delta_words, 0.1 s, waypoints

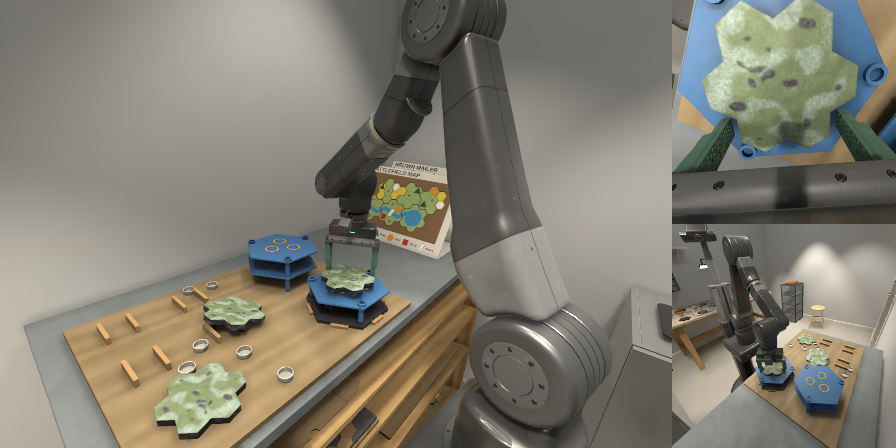R 53 362 723, 0 100 0, -98 0 20, 101. Base. Camera 458, 2 32 95, 100 -5 0

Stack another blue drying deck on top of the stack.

R up 10 tipaway 0 B500500500
